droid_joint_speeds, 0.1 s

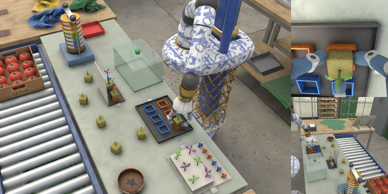R joints -68 47 -15 92 5 43 -5, 362 406 43, 10 -9 -99, 52 85 -2, 42, tips 0 -30 146, 25 17 146, -24 15 146. Torso joints 545. Base. Camera 905 1181 1105, -31 -64 -70, -90 44 0

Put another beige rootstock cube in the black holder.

[0.00, 0.00, 0.00, 0.00, 0.00, 0.00, 0.00, 0.65, 0.000, 0.000, 0.000, 0.000, 0.000, 0.000, 0.000, 0.000, 0.000, 0.000, 0.000, 0.000, 0.00]
